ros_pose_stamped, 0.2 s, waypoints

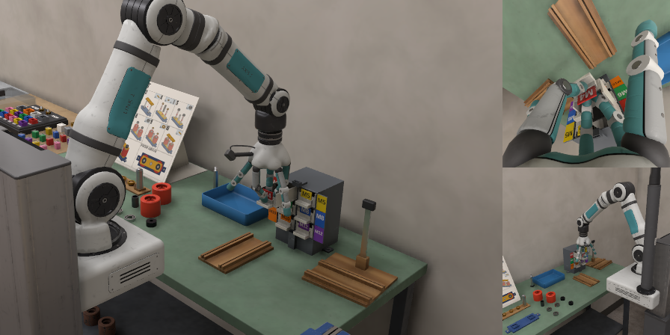R 566 -29 164, 2 -1 -100, 100 -1 2, 4, tips 0 -10 146, 100 -33 140, 5 9 148, -5 9 147, -89 -29 145. Base. Camera -561 -976 852, 69 62 -38, 68 -73 4
pose: {position: {x: 0.5656, y: -0.0287, z: 0.1638}, orientation: {x: 0.709, y: 0.705, z: 0.005, w: 0.010}}
gripper: {position: 0.0044}
thumb: {thumb_x: 0.0000, thumb_y: -0.0101, thumb_z: 0.1459}
index: {index_x: 0.0999, index_y: -0.0327, index_z: 0.1400}
middle: {middle_x: 0.0054, middle_y: 0.0088, middle_z: 0.1479}
ring: {ring_x: -0.0054, ring_y: 0.0087, ring_z: 0.1470}
little: {little_x: -0.0894, little_y: -0.0294, little_z: 0.1454}
base: {forward: 0.0000, left: 0.0000, turn_left: 0.000}

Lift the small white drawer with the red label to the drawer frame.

pose: {position: {x: 0.5745, y: -0.0302, z: 0.1628}, orientation: {x: 0.709, y: 0.705, z: 0.006, w: 0.013}}
gripper: {position: 0.0121}
thumb: {thumb_x: 0.0000, thumb_y: 0.0144, thumb_z: 0.1282}
index: {index_x: 0.1001, index_y: -0.0325, index_z: 0.1401}
middle: {middle_x: -0.0062, middle_y: -0.0122, middle_z: 0.1313}
ring: {ring_x: 0.0058, ring_y: -0.0124, ring_z: 0.1300}
little: {little_x: -0.0893, little_y: -0.0294, little_z: 0.1455}
